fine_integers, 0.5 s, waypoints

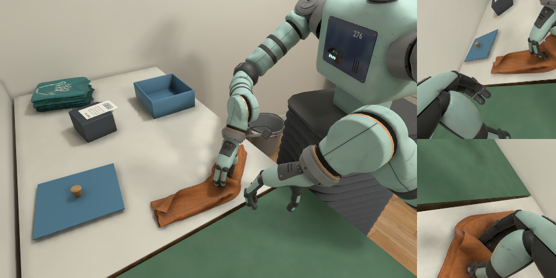R 474 129 815, 0 0 -100, 73 69 0, 29, tips 13 16 105, 18 58 105, 4 58 105. L 450 332 953, 0 0 -100, -91 42 0, 53, tips 12 -6 105, 18 -72 105, 3 -72 105. Base. Camera 637 601 1335, -19 -77 -60, -97 24 0
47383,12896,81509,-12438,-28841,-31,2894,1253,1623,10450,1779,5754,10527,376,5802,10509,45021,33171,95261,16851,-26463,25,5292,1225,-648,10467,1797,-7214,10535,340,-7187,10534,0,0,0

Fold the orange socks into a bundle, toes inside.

47361,12827,81226,-12435,-28831,39,1273,1243,2475,10466,1778,4836,10529,377,4889,10508,45053,33195,95247,16850,-26460,25,5276,1234,-640,10467,1778,-7188,10585,330,-7185,10529,-2,0,4
